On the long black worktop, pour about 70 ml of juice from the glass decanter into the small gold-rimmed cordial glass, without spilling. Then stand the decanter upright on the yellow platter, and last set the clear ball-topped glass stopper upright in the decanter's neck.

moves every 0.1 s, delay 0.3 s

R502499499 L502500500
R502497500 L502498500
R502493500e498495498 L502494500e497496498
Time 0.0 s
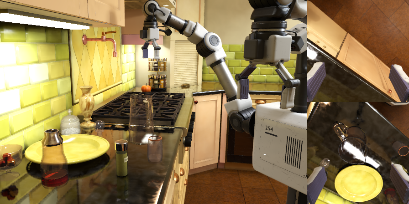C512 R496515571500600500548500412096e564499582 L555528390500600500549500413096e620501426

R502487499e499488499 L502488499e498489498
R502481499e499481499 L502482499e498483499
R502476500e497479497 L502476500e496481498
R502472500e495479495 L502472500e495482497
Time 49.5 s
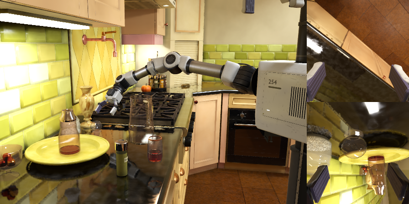C512 R435586601461565435585499447089e527521612 L555483390500600500549500413096e620455425

R502498499
hold
hold
R499502495
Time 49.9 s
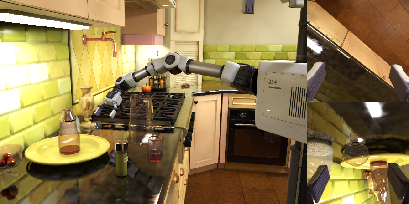C512 R435588600460567438584500446089e526521611 L555483390500600500549500413096e620455425

R495507490
R490514485
R488518482
R489519481
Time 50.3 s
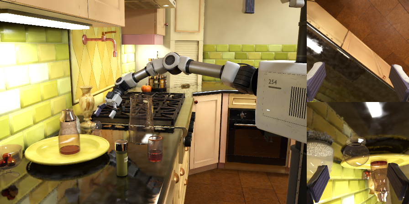C512 R434589599460567438584500446089e526522611 L555483390500600500549500413096e620455425

R491516483
R494512487
R496508490
R499503494
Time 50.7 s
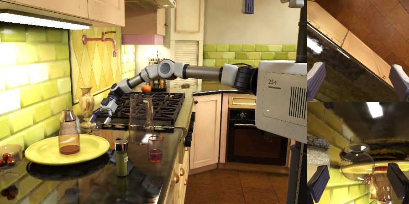C512 R428597592460567438584500446089e520529602 L555483390500600500549500413096e620455425

hold
hold
R503498500500500501460
R503498500500500501460
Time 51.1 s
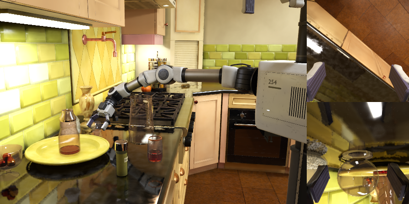C512 R426601589460567438584500446089e517534597 L555483390500600500549500413096e621455426

R503498499500500500460
R503498499500500500461
hold
hold
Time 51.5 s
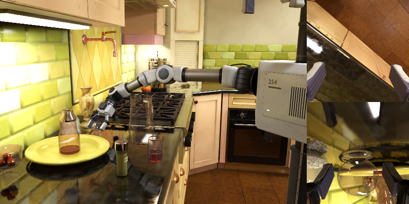C512 R426601589459567437584500446065e517534597 L555483390500600500549500413096e621455426

hold
hold
hold
R502492499
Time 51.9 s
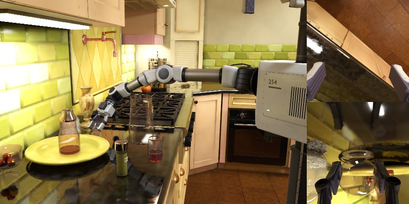C512 R426601589459567437584500446052e517534597 L555483390500600500549500413096e620455426

R502484498499499500500
R502472496497498500500
R501464492496498500500
R500458483496497500500
